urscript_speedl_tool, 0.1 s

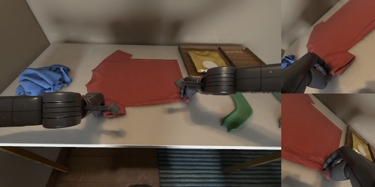R 205 414 341, 0 100 1, -1 -1 100, 0, tips 15 52 119, 23 52 124, 5 52 124, -12 49 122, -28 51 109. L -144 414 247, 0 100 1, 0 1 -100, 0, tips 16 -43 122, 18 -57 125, 4 -53 124, -12 -51 122, -27 -53 109. Base. Head 0 36. Camera 1209, 2 76 65, 100 -2 0

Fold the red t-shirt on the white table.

speedl(in_tool([0.000, 0.000, 0.000, 0.00, 0.00, 0.00]), a=5) # right
rq_move(255) # right
set_thumb([0.000, 0.000, 0.000]) # right
set_index([0.000, 0.000, 0.000]) # right
set_middle([0.000, 0.000, 0.000]) # right
set_ring([0.000, 0.000, 0.000]) # right
set_little([0.000, 0.000, 0.000]) # right
speedl(in_tool([0.000, 0.000, 0.000, 0.00, 0.00, 0.00]), a=5) # left
rq_move(255) # left
set_thumb([0.000, 0.000, 0.000]) # left
set_index([0.000, 0.000, 0.000]) # left
set_middle([0.000, 0.000, 0.000]) # left
set_ring([0.000, 0.000, 0.000]) # left
set_little([0.000, 0.000, 0.000]) # left
set_base([0.000, 0.000, 0.00])
set_head([0.00, 0.00])
